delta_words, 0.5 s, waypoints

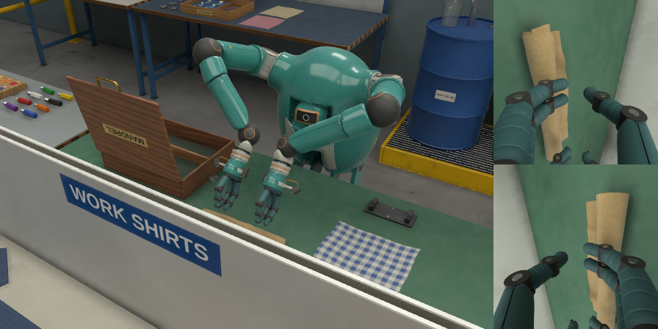R -95 904 1134, -39 73 -57, 40 69 61, 20, tips 0 -19 145, 12 18 147, -12 18 147. L 30 906 1061, -37 74 -57, -41 -68 -61, 19, tips 0 19 145, 12 -18 146, -12 -17 146. Base. Camera 983, -1 56 83, 100 2 0

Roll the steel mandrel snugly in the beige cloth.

R down 15 away 2t500500501i500500500m500500500 L down 13 tipaway 0 open 1t500500500i500500500m500500500 B500500500
